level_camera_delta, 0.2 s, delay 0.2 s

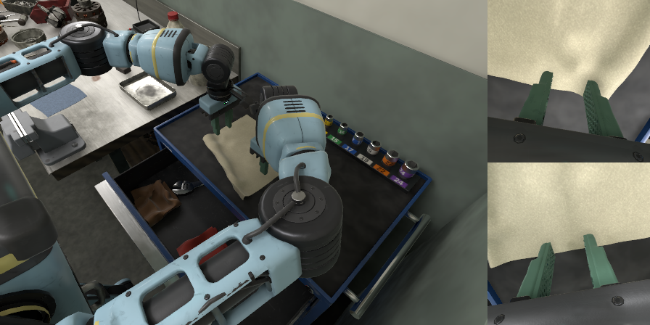R 76 579 461, 0 100 0, 72 0 69, 33. L -56 578 605, 0 100 1, -73 0 -68, 36. Base. Camera 761, 1 78 63, 100 -1 0

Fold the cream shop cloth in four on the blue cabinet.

R499507499500500500500 L496506500499500501500 B500500500
